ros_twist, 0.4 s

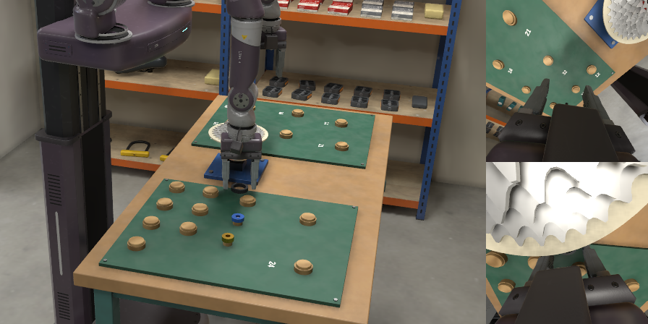R 391 -144 23, 0 0 -100, 93 38 0, 57. L 343 189 197, 1 0 -100, -83 -56 -1, 67. Base. Camera 863 -1600 793, -28 86 -42, 95 32 4

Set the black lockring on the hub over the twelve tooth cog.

right_twist: {linear: {x: -0.001, y: 0.001, z: -0.022}, angular: {x: 0.00, y: 0.00, z: 0.00}}
right_gripper: {position: 0.057}
left_twist: {linear: {x: 0.000, y: 0.000, z: 0.000}, angular: {x: 0.00, y: 0.00, z: 0.00}}
left_gripper: {position: 0.067}
cmd_vel: {linear: {x: 0.000, y: 0.000}, angular: {z: 0.000}}
